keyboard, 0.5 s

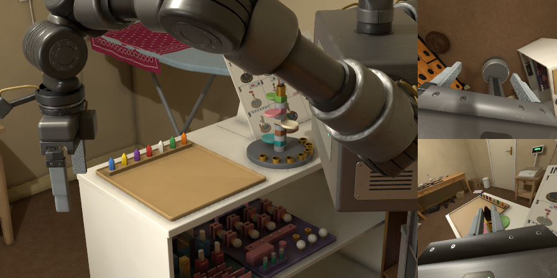R 199 656 1922, -98 21 -4, -4 0 100, 17. L -220 466 908, 0 100 0, 2 0 100, 110. Camera 1688, -1 40 92, 100 3 0

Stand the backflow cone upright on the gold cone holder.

R> f2 w1 x5
